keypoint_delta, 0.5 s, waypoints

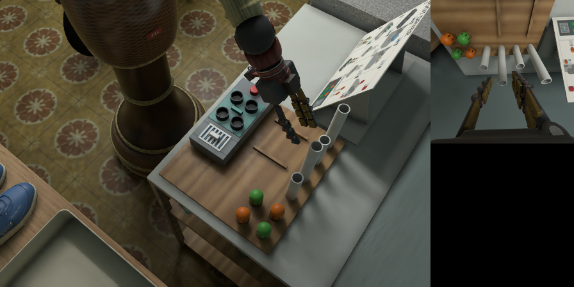R 184 824 478, 44 83 -34, 61 0 79, 49. Camera 1067, -3 88 47, 100 3 0

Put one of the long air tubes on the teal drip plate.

R533555472503498496503498496
